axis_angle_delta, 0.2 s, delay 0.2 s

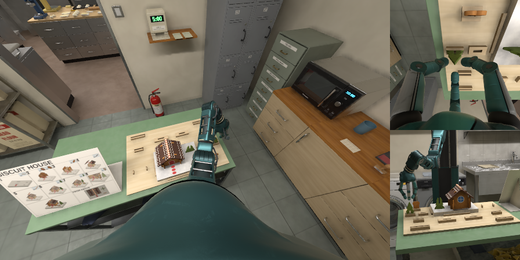R 559 -148 132, 4 1 -100, 24 97 2, 30, tips 0 -24 153, 20 12 152, -20 12 153. Base. Camera 104 -1 820, 59 -1 -81, -2 -100 0

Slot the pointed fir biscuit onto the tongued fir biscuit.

position: 0.0 0.0 -0.9; rotation: -0.02 -0.76 0.65 0.1; gripper: 3.0; index: 0.0 0.0 0.0; middle: 0.0 0.0 0.0
base: 0.0 0.0 0.0
